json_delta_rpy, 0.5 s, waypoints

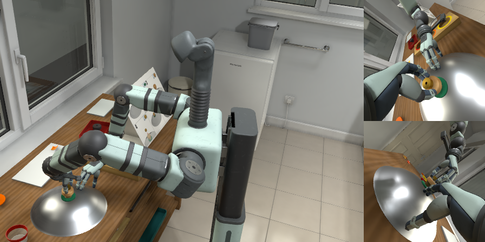R 486 -53 43, 22 44 -87, 39 78 49, 80, tips 13 -7 104, 20 86 105, 5 85 105, -8 33 56. L 531 41 114, -1 1 -100, -14 99 1, 31, tips 13 -17 105, 21 -61 106, 5 -61 105, -8 -35 48. Base. Camera 45 1143 1131, 5 -86 -51, -99 -10 7

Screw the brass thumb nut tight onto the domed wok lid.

{"right": {"position": {"x": -1.6, "y": -0.8, "z": -8.2}, "rotation": {"roll": -1.6, "pitch": 1.2, "yaw": 0.1}, "grip": 0.81, "thumb": {"thumb_x": 0.1, "thumb_y": 0.1, "thumb_z": -0.1}, "index": {"index_x": 0.0, "index_y": 0.3, "index_z": 0.3}, "middle": {"middle_x": -0.5, "middle_y": -13.8, "middle_z": 1.3}, "ring": {"ring_x": 0.0, "ring_y": 0.0, "ring_z": 0.1}}, "left": {"position": {"x": 0.9, "y": -0.6, "z": 0.2}, "rotation": {"roll": 0.1, "pitch": -0.9, "yaw": 57.9}, "grip": 0.45, "thumb": {"thumb_x": 0.0, "thumb_y": 1.8, "thumb_z": 0.0}, "index": {"index_x": -0.3, "index_y": -3.3, "index_z": -0.2}, "middle": {"middle_x": 0.0, "middle_y": -3.2, "middle_z": -0.4}, "ring": {"ring_x": 0.0, "ring_y": 1.4, "ring_z": 7.1}}, "base": {"forward": 0.2, "left": 0.1, "turn_left": 0.0}}
